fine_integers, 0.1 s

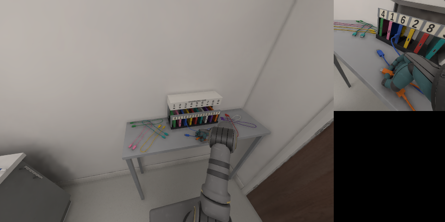R 503 -190 858, -12 52 -85, 98 22 0, 3, tips 15 27 90, 15 49 91, 5 36 59. Base. Camera 25 140 1504, 79 -17 -59, -21 -98 0
50275,-18990,85783,-16661,-20801,-4756,266,1485,2748,8978,1526,4905,9113,522,3642,5920,0,0,0

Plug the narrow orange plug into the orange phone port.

50256,-19044,86760,-16665,-20772,-4725,52,1572,3728,8520,1712,3944,8583,522,3643,5647,-2,4,1
